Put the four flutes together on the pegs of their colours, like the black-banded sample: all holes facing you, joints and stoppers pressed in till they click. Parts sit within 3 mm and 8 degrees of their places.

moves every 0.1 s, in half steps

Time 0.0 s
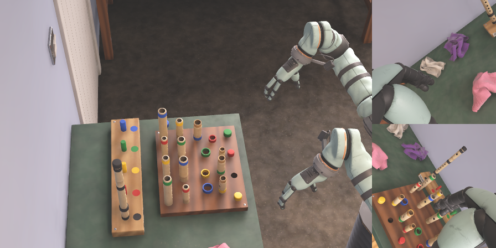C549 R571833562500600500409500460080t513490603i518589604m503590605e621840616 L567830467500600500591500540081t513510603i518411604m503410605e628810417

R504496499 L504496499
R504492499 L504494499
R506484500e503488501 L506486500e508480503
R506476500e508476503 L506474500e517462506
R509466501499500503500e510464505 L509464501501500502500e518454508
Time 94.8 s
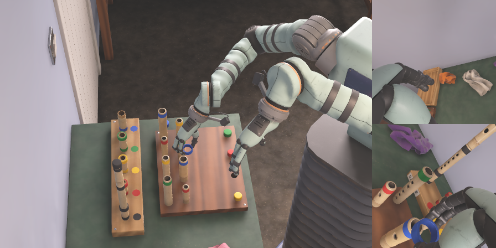C549 R495877548500600500416500445027t513518604i520558606m505558605e558834620 L529766453500600500571500571081t513510603i518411604m503410605e615741445

R415480580
R413490580
R413494580500502502500
R413496582
R415496582e472482491
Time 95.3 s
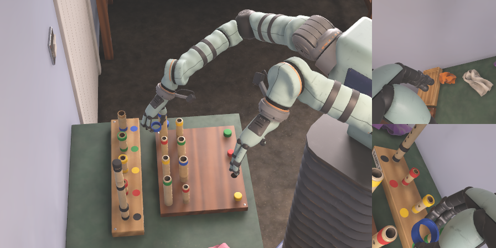C549 R471875570500600499416500446027t513518604i520558606m505558605e550821625 L530766453500600500571500571081t513510603i518411604m503410605e615741445

R415496582e468492481
R415496582e459498471
R413496582
R417498578
R437512559
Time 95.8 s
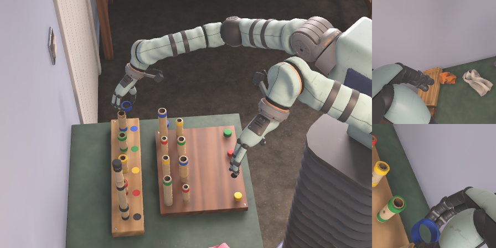C549 R447875592500600499416499446027t513518604i520558606m505558605e538820615 L529766453500600500571500571081t513510603i518411604m503410605e615741445

R461528537
R484534516
R500532502
R506522498
R506514498
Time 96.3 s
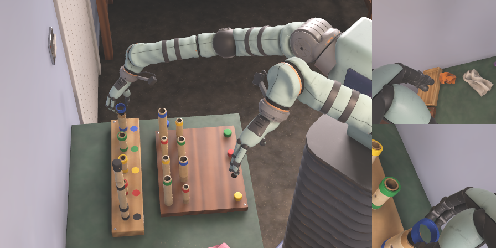C549 R443884596500600500416500446027t513518604i520558606m505558605e532822606 L530766453500600500571500571081t513510603i518411604m503410605e615741445

hold
hold
Rt500514497i499492498
hold
R506496500
R504500502496500498500
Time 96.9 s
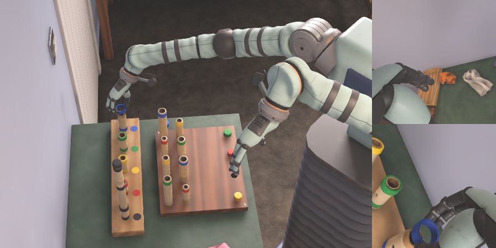C549 R443885595500600500416500446027t512518604i520558605m505558605e532823605 L529766453500600500571500571081t513510603i518411604m503410605e615741445

R504506500494500496500
R504508498496500496500
R504510498
R504512500
R504512500
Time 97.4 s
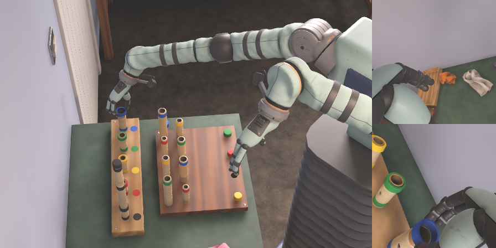C549 R443888595502600497416500446027t512518604i520558605m505558605e529823600 L529766453500600500571500571081t513510603i518411604m503410605e615741445

R506506500
hold
Rm501494499
hold
hold
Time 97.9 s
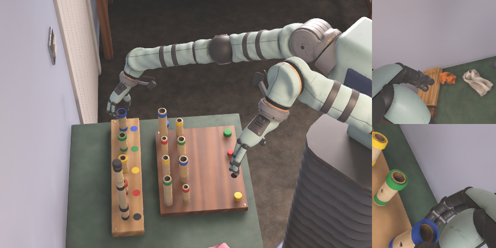C549 R443890596502600497416500446027t512518604i520558605m506558606e528823599 L529766453500600500571500571081t513510603i518411604m503410605e615741445

hold
hold
R506494498
hold
hold
hold
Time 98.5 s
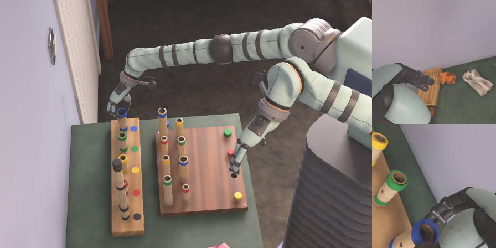C549 R443890595502600497416500446027t512518604i520558605m506558606e529823599 L530766453500600500571500571081t513510603i518411604m503410605e615741445

R504502500
R504510500
R504506498
hold
hold
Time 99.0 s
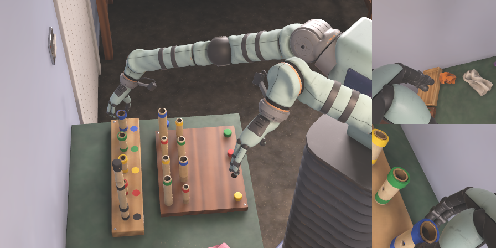C549 R443891595502600497416500446027t512518604i520558605m506558606e527823597 L530766453500600500571500571081t513510603i518411604m503410605e615741445

Rt502515497m499494498
hold
hold
Rt501507499i500496499m500497499
R506494498t499500500i500499500m501500500
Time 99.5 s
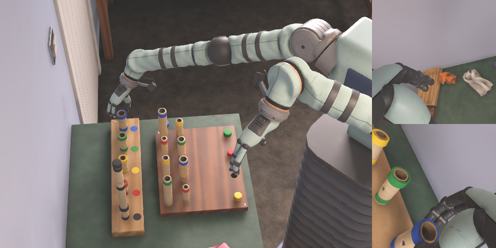C549 R443891595502600497416500446028t512517604i520558605m505558606e527823597 L530766453500600500571500571081t513510603i518411604m503410605e615741445

Rt500499500i500501500m501501500
Rt500499500i500502500m500502500
Rt500499500i500503500m500503500
R504494500t500498500i500503500m500503500
R504488500t500492500i500508500m500509500
R504480500t501493500i500509500m500509500
